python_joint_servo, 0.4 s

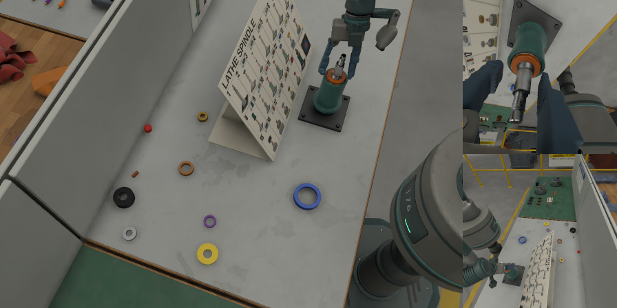R joints 63 48 101 10 52 -150, 275 -401 196, -4 38 -92, -98 16 11, 62. Torso joints 344. Base. Camera 591 341 1116, 0 -46 -89, -100 -2 1
arm.servo_j([1.097, 0.846, 1.763, 0.176, 0.909, -2.625])
arm.gripper.move(0.062)
torso.move(0.344)
base.move(0.000, 0.000, 0.000)

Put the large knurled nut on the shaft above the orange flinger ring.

arm.servo_j([1.118, 0.747, 1.677, 0.121, 1.039, -2.588])
